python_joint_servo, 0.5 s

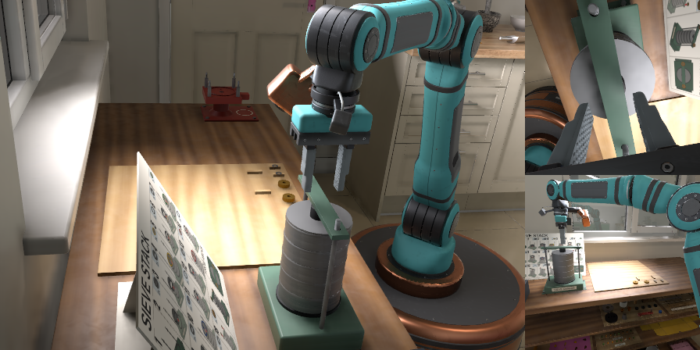R joints -34 17 70 0 93 133, 694 427 262, 0 0 -100, 99 -16 0, 42. Camera 1098 1099 647, -37 -82 -44, -93 37 7
arm.servo_j([-0.592, 0.292, 1.227, 0.002, 1.620, 2.325])
arm.gripper.move(0.042)

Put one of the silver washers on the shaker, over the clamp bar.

arm.servo_j([-0.480, 0.128, 1.406, 0.002, 1.603, 1.892])
